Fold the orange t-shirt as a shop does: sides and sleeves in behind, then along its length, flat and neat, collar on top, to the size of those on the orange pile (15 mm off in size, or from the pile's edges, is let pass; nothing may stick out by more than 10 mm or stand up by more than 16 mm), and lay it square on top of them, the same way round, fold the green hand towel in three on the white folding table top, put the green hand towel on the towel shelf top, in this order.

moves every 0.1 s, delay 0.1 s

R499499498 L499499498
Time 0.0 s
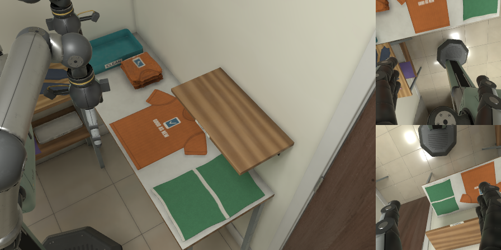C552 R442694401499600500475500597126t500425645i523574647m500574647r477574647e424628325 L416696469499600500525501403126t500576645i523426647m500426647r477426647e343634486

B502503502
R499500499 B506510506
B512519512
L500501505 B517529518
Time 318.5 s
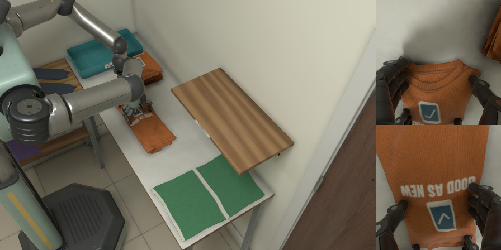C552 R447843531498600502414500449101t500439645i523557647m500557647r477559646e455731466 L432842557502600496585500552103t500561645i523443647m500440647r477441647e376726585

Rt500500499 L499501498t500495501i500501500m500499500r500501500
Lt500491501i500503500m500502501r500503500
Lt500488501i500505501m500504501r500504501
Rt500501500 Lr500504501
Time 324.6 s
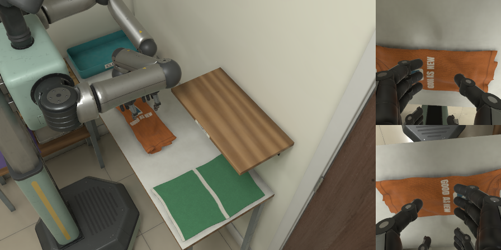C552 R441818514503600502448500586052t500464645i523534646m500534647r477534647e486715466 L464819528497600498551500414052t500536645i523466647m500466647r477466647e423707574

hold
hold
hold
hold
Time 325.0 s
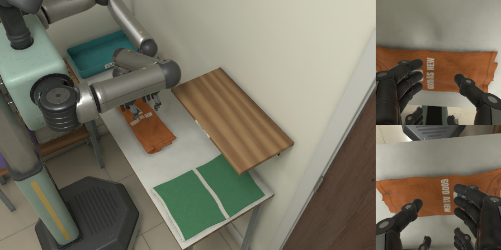C552 R442819514503600502448500586052t500464645i523534646m500534647r477534647e486715466 L465819528497600498551500414052t500536645i523466647m500466647r477466647e423707573

hold
R500504499 L499504499
R502509499 L500510499
R502514498501499500500 L500515498501499501500
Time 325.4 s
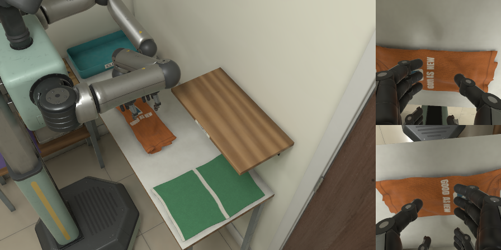C552 R441819514503600502448500586052t500464645i523534646m500534647r477534647e486716466 L465819528497600498551500414052t500536645i523466647m500466647r477466647e423707573

R502517498502499500500 L499517498
R502520498502499500500 L498520498501499501500
R501521498502499500500 L499520498501499501500
R501522498 L500521498500498501500
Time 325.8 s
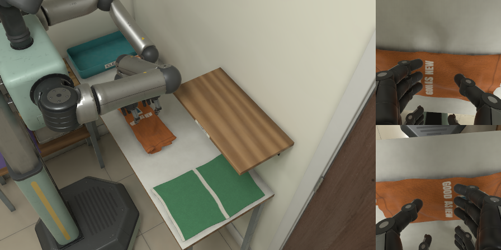C552 R443827513503600503447499585052t500464645i523534646m500534647r477534647e486721464 L465827527496600499552502415052t500536645i523466647m500466647r477466647e424713571

R501522498501499500500 L500520498500499501500
R501521498 L499519498
R500518499e498509500 L499516498
R499514499 L500512499
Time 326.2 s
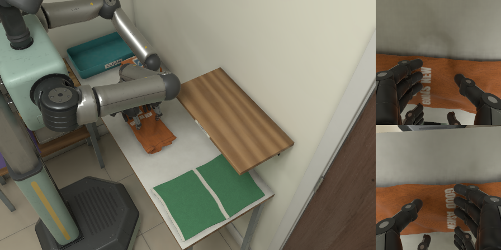C552 R444837513503600505446498584052t500464645i523534646m500534647r477534647e486727463 L465837526494600499553503415052t500536645i523466647m500466647r477466647e426719567

R499510499 L500509499
R499505499 L500504500
hold
hold
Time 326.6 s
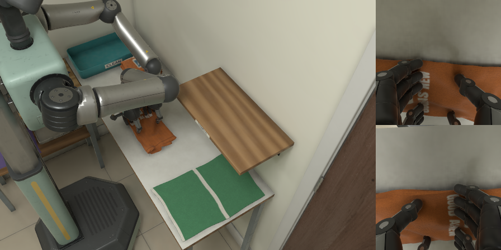C552 R443842512503600505446498584052t500464645i523534646m500534647r477534647e485730463 L465841526494600499553503415052t500536645i523466647m500466647r477466647e426722566

hold
hold
hold
R499499501
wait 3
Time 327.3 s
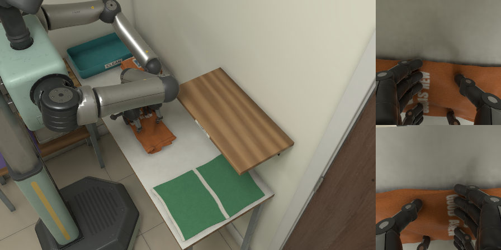C552 R443842513503600505446497584052t500464645i523534646m500534647r477534647e485730464 L465841526494600499553503415052t500536645i523466647m500466647r477466647e426722566

R499500499 L499500499
R499501499 L499501499
R500502499 L499502499
R500502500 L499502500
L499502500
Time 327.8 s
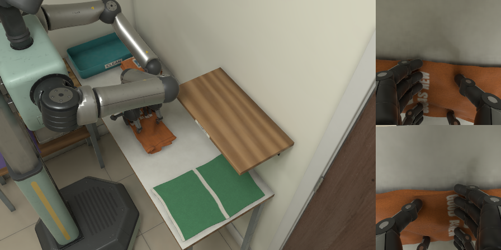C552 R443842513503600505446497584052t500464645i523534646m500534647r477534647e485730464 L465841526494600499553503415052t500536645i523466647m500466647r477466647e426723565

R499501500 L498502500
R499502499
L499502500
hold
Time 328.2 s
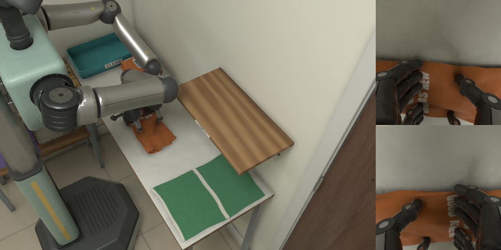C552 R443843513503600505446497584052t500464645i523534646m500534647r477534647e484731464 L465842526494600499553503415052t500536645i523466647m500466647r477466647e426723565

hold
R499501500 Lr500501499
R499502500m500501500
hold
Lt500500499
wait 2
R501501497t500503500i500497500m500497500r500497500 L500502498t500496500i500504500m500503500r500503501
R503501494t500505500i500495500m500495500r500495500 L502502494i500505500m500505500r500504501
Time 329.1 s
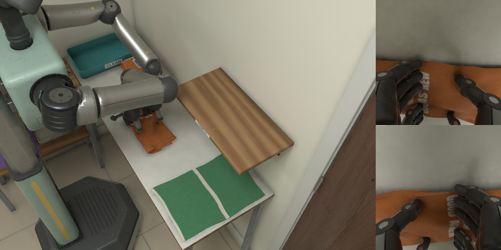C552 R443843513503600505446498584052t500464645i523534646m500533646r477534646e484731464 L465842526494600499553503415052t500536644i523466647m500466647r477466646e426723565

R504502493 L503502493t500496501i500505500
R503502494t500504500i500495500m500495500r500495500 L502502494t500496501i500505500m500505500r500505500
R502502495t500504501i500495500m500495500r500495500 L502502495t500496501i500505500m500505500r500505500
R502502495t500504501i500495500m500495500r500495500 L501502495t500496501i500505500m500505500r500505500
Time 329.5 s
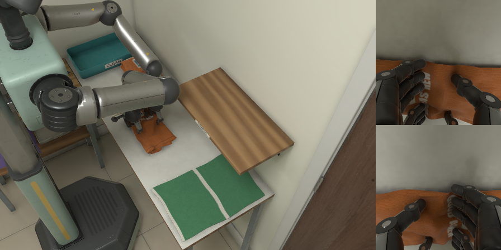C552 R445843511503600505446497584040t500471644i523528646m500529646r477529647e485731462 L466842524494600500553503415041t500529644i523472647m500470647r477470647e427724563

R502502495t500504501i500495500m500495500r500495500 L501502496t500496500i500505500m500505500r500505500
R502502496t500504500i500495500m500495500r500495500 L501502496t500496500i500505500m500505500r500505500
R502502496t500504500i500495500m500496500r500495500 L501502496t500496500i500505500m500505500r500505500
R502502496t500504500i500495500m500496500r500495500 L501502496t500496501i500505500m500505500r500505500
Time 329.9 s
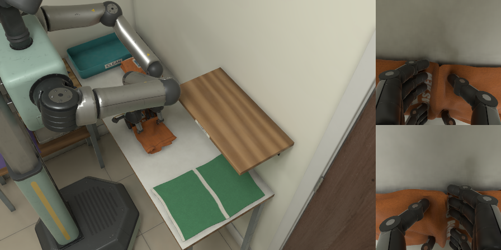C552 R445843510503600505446497584029t500477644i523522646m500524646r477524647e486731461 L467842523494600500553503415030t500523644i523477647m500475646r477475647e428724562

R502502496t500503501i500495500m500496500r500495500 L501501496t500497501i500505500m500505500r500505500
R502502495t500503501i500495500m500496500r500495500 L501502495t500496501i500505500m500505500r500505500
R502502495t500503501i500495500m500496500r500495500 L501502495t500496500i500505500m500505500r500505500
R502502496t500503501i500495500m500496501r500495500 L501502496t500496500i500505500m500505500r500505500
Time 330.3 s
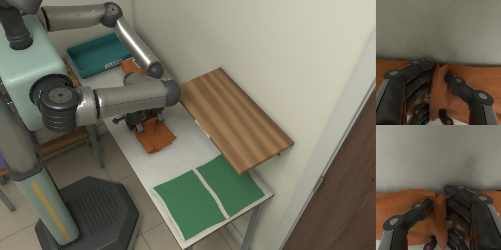C552 R446843509503600505446497584021t500482644i523517647m500520646r477520647e487730459 L468842522494600500553503415021t500519645i523482647m500480646r477479647e428724561

R501502496t500503501i500495500m500496501r500495500 L501502496t500496500i500506500m500505500r500505500
R501502497t500503501i500495500m500496500r500495500 Lt500496501i500506500m500505500r500505500
Rt500504501i500495500m500495500r500494500 Li500506500m500505500r500505500
R500502498t500504500i500495500m500495500r500494500 Lt500496500i500506499m500505500r500505500
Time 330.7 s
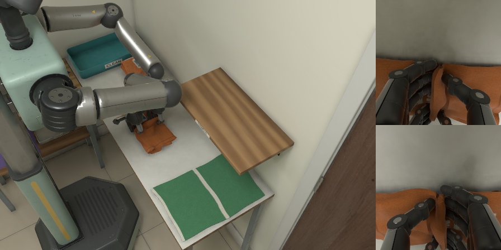C552 R447843508503600505446497584012t500486645i523511647m500516647r477514647e487730458 L469842521494600500553503415011t500514645i523488647m500485647r477485647e429724560

Rt500505500i500495500m500495500r500494500 L499502499t500495500i500506499m500505500r500505500
Rt500505500i500495500m500494500r500494500 Lt500495500i500506500m500506500r500505500
Rt500505500i500495500m500494500r500493500 L499501499t500500499i500505500m500502500r500505500
R500502499t500500499i500494500m500496499r500492499 Lt500500499i500506500m500501499r500506500
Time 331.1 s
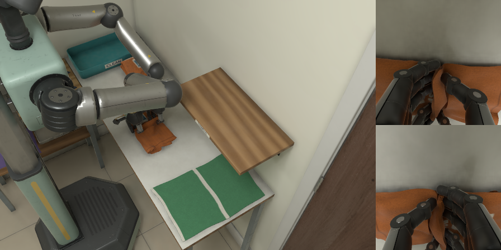C552 R447843508503600505446497584006t500489645i523506647m500513647r477510648e487730458 L469842521494600500553503415008t500512646i523494647m500487648r477489647e429724560

Rt500500499m500498499r500492499 Lr500506499
R500502498t500506498i500499499m500495498r500496498 L499502499r500507499
Rt500511496i500498498m500493498r500495497 Lr500507499
Rt500515494i500496497m500491497r500493496 Lt500499500
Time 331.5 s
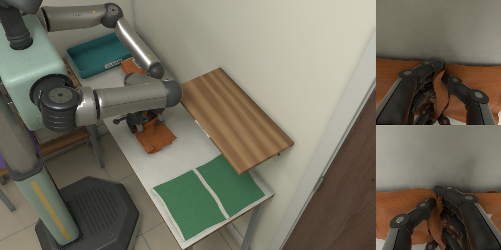C552 R447843508503600505446497584006t500488645i523501647m500512647r477506648e487730458 L469842521494600500553503415009t500514645i523498647m500487647r477493647e429724560

Rt500515493m500490496r500492496 Lt500496499i500503499m500502500r500503499
Lt500491496i500506497m500505498r500505497
Lt500487494i500508496m500507497r500507496
Lt500487494m500507497
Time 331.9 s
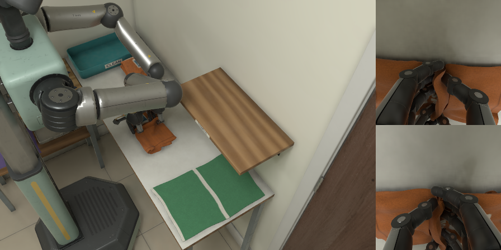C552 R447843507503600505446497584004t500491645i523498644m500513647r477505647e487730458 L469842521494600500553503415008t500513645i523500647m500487647r477495647e429724560

hold
hold
Lm500507498
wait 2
R499497500 L499497500500499500500
R499493500 L498494501
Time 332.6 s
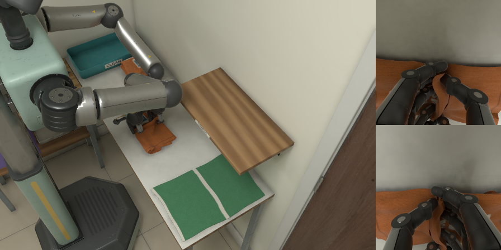C552 R447843507503600505446497584004t500491645i523497644m500513647r477505647e487730458 L469842521494600500553503415006t500511644i523505644m500488646r477496646e429724560

R498489501 L498491502
R498487501 L498488502
R498485502 L497486502
R497484502 L497485503
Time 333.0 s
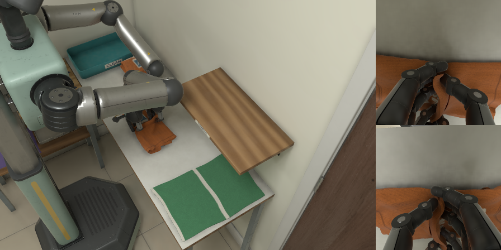C552 R447839508503600505446497584004t500492645i523497644m500513647r477505646e488728458 L468839522494600500554503416005t500510644i523506644m500487646r477497646e428722562

R497483503501501500500 L497484504
R497482504 L497483504
R497481504 L497480504501499500500
R496479505 L496479505
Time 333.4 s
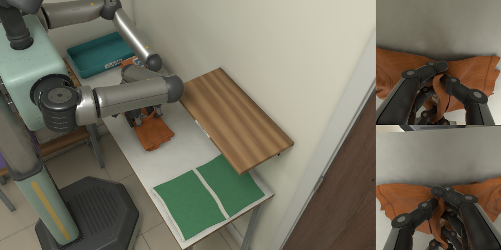C552 R446832509503600506447496585004t500492645i523497644m500513648r477505646e489724458 L467832523494600500554503416005t500510644i523506644m500487646r477497646e427717565

R495479506501500500500e501484504 L496478506501500501500
R495479506 L496478506
R496478507 L497477506
R496477507500500501500 L496477506501500501500
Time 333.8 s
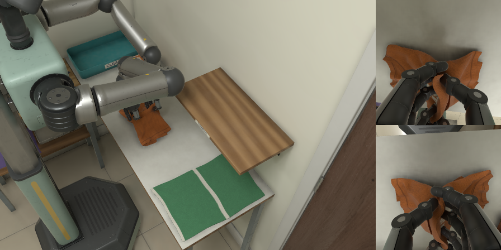C552 R445823512503600507447495585004t500492645i523497644m500513648r477505646e489718460 L466823526494600501554504416005t500510644i523506644m500487646r477497646e426710568

R495477507 L496477507
R495477507501499500500 L495477507
R495477507 L495477507
R495477507 L495477507
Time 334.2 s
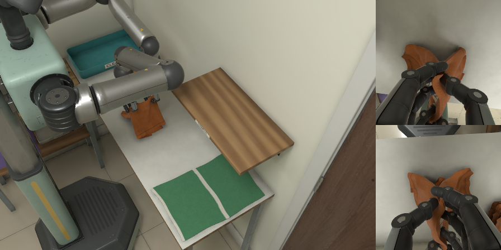C552 R443814515502600507447495584004t500492645i523497644m500513648r477505646e489712462 L465814529493600502554506416005t500510644i523506644m500487646r477497646e423704572

R495477508e497478506 L495477508
R495478508e495471508 L495477508501499501500
R495480507500499500500e496477505 L495479508
R495480508501499501500e497484502 L495479509501499500500
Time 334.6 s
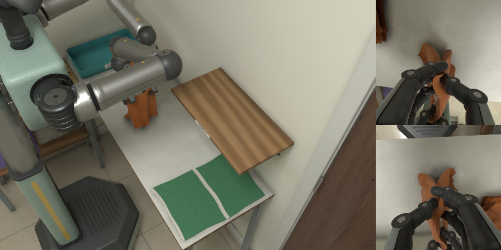C552 R441803519502600508446494584004t500492645i523497644m500513648r477505646e487703465 L463803533493600503555506417005t500510644i523506644m500487646r477497646e420697576

R496481508501498501500 L495481509500498500500
R496481508500497500500 L495482509500497500500
R496483508500497499500 L495483510500497500500e492488506
R496484508500497499500e494483505 L495484510500497500500e493483503
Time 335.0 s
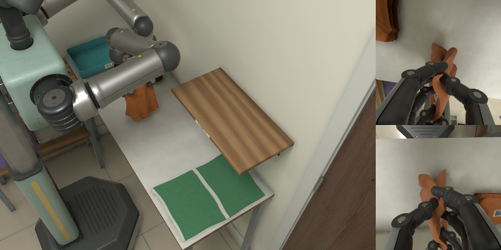C552 R440795523501600509443493582004t500492645i523497644m500513648r477505646e485696466 L461795537493600503557507418005t500510644i523506644m500487646r477497646e416692579

R497486507500497500500e492478504 L495486509500497500500e493481501
R497487506500497500500e493482503 L495486508500497500500e493485502
R497488505500498500500 L496487508500497500500
R497489506500498500500 L496489508
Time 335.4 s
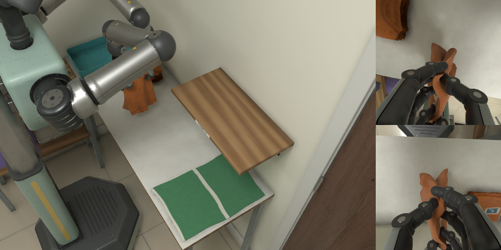C552 R439789527501600509440493579004t500492645i523497644m500513648r477504646e482688469 L459789542493600503561507421005t500510644i523506644m500487646r477497646e412684581

R498491505500498500500 L496491507500498500500
R498492504 L497492505
L498495502
L499498500
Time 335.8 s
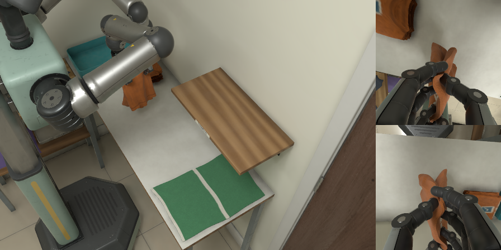C552 R438785529500600509438493578004t500492645i523497644m500513648r477504646e481686470 L458785545493600502563506423005t500510644i523506644m500487646r477497646e409682584

R500499498
hold
hold
hold
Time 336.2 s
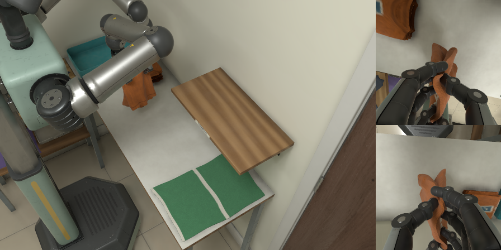C552 R438784529500600509438493578004t500492645i523497644m500513648r477504646e481686470 L457784545493600502563506423005t500510644i523506644m500487646r477497646e408682584

hold
hold
hold
hold
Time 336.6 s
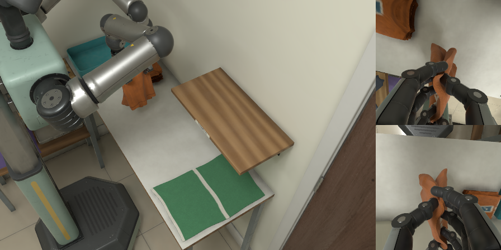C552 R438784529500600509438493578004t500492645i523497644m500513648r477504646e481686470 L457784545493600502563507423005t500510644i523506644m500487646r477497646e409682584

hold
hold
R499499498
hold
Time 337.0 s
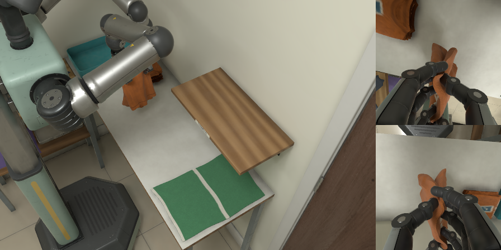C552 R438784529500600509438493578004t500492645i523497644m500513648r477504646e481686470 L457784545493600502563507423005t500510644i523506644m500487646r477497646e409682584

hold
hold
hold
hold
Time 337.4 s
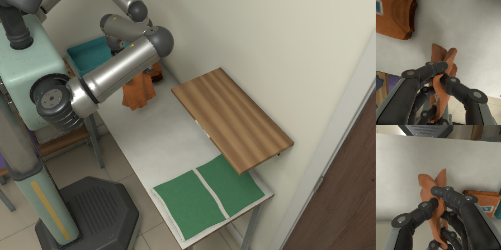C552 R438784529500600509438493578004t500492645i523497644m500513648r477504646e481686469 L457784545493600502563507423005t500510644i523506644m500487646r477497646e409682584

hold
R500499500500497499500 L498498502500497500500
R501497502500494499500 L497497506500494499500
R501496504499492499500 L497496509500492499500
R502496504499492499500 L496496510499492499500
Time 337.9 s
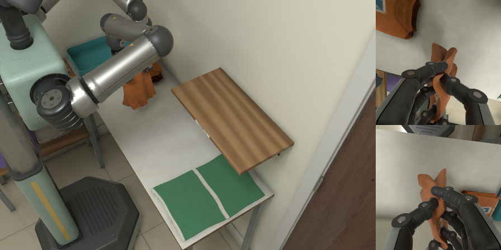C552 R439784530501600509433494574004t500492645i523497644m500513648r477504646e480685470 L457784547493600502567506426005t500510644i523506644m500487646r477497646e407682585

R503496504499491499500 L496496511499491499500
R503496505499490499500 L496495512499490499500
R503496505500490499500 L496495512499489500500
R504495506500489499500 L495496512499489500500
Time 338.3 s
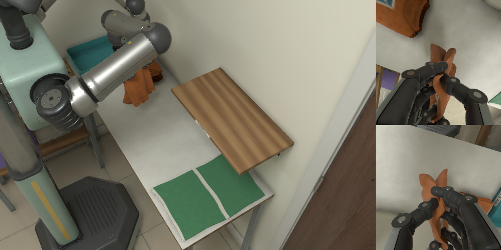C552 R440783533501600507423496564004t500492644i523497644m500513648r477504646e479684471 L456782553494600499577504437005t500510644i523506644m500487646r477497646e402682589

R504495506499488499500 L496496512500488499500
R504496507499488499500 L496495513500488499500
R505496507499488499500 L495496513499487499500
R505496507499487499500e493493505 L495496513499487499500
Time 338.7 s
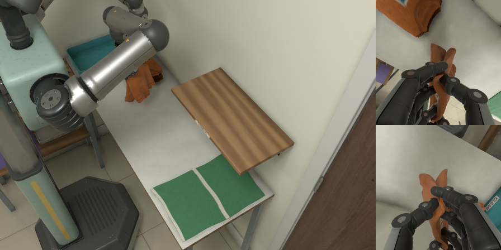C552 R442781536501600507413498549003t500493644i523497644m500513648r477504646e477682472 L454781559496600497587503451005t500510644i523506644m500487647r477497646e397683593

R505497508499487498500 L495497513499487499500
R506497508499487498500 L496497512499486498500
R507498508499486499500 L495498512499486499500
R507498509500486500500 L496498512500486500500
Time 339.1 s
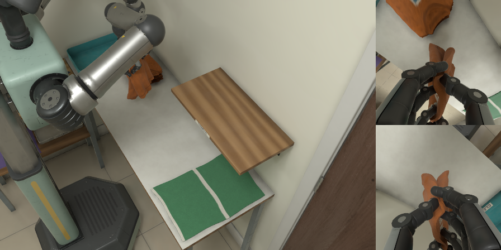C552 R445780540502600505405500531003t500493644i523497644m500513648r477504646e474679474 L452780564499600495596500470005t500510644i523506644m500487647r477497646e391684597

R507498509500487500500 L496499511500486500500
R508499508500487500500 L496499510500487500500
R507499508500486500500 L495498510500487500500e493499503
R506498509500487500500 L496498510501487500500
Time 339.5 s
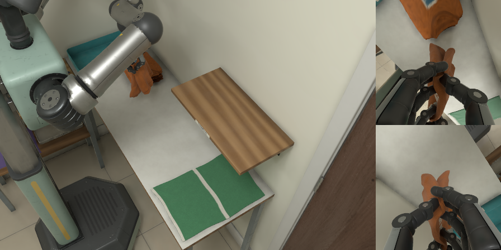C552 R448780545501600505401500511003t500493644i523497644m500513648r477504646e473678476 L451780570500600494600500490005t500510644i523506644m500487647r477497646e386686600

R507498509500487500500 L496498510501487500500t500490496
R508499508500487499500 L496499509500487500500
R508499508501488500500t500511495 L497499508500488500500e495498501
R507499508501489500500 L497499507500489500500e496493499
